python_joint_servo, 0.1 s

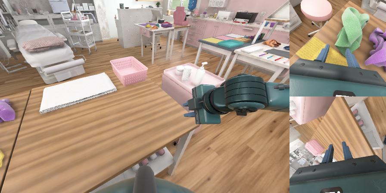R joints 94 61 -91 139 62 -73 -10, 411 -158 968, 55 20 -81, -83 0 -56, 28. L joints 84 90 -120 53 89 -16 -149, 348 855 834, 46 58 -67, 79 -61 2, 52. Torso joints 345. Base. Head 0 40. Camera 114 0 1283, 77 0 -64, 0 -100 0
right.servo_j([1.648, 1.062, -1.583, 2.435, 1.084, -1.269, -0.176])
right.gripper.move(0.028)
left.servo_j([1.470, 1.563, -2.101, 0.921, 1.561, -0.281, -2.604])
left.gripper.move(0.052)
torso.move(0.345)
base.move(0.000, 0.000, 0.000)
head.move(0.002, 0.700)

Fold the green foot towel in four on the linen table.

left.servo_j([1.463, 1.559, -2.104, 0.905, 1.629, -0.269, -2.669])
